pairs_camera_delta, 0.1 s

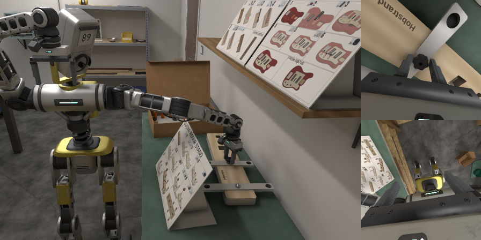R -435 -136 898, -4 91 42, -99 2 -13, 110. L 245 197 1282, -4 90 42, -46 -39 80, 43. Base. Camera 783, 4 -91 -42

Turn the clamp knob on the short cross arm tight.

R: position x=+0 y=+0 z=+0 | L: position x=+0 y=+0 z=+1 rotation rx=+1.4 ry=-24.3 rz=-11.6
